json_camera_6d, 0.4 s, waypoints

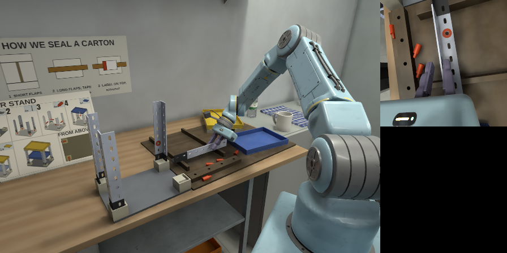R 81 73 941, -58 81 -8, -56 -32 77, 19. Base. Camera 480, -1 -93 -38
{"arm": {"position": [0.081, 0.073, 0.941], "rotation": [-0.598, -0.488, -0.635, -0.557, -0.317, 0.768], "gripper": 0.019}, "base": [0.000, 0.000, 0.000]}

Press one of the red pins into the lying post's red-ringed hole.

{"arm": {"position": [0.084, 0.048, 0.934], "rotation": [-0.569, -0.390, -0.724, -0.653, -0.320, 0.686], "gripper": 0.019}, "base": [0.000, 0.000, 0.000]}
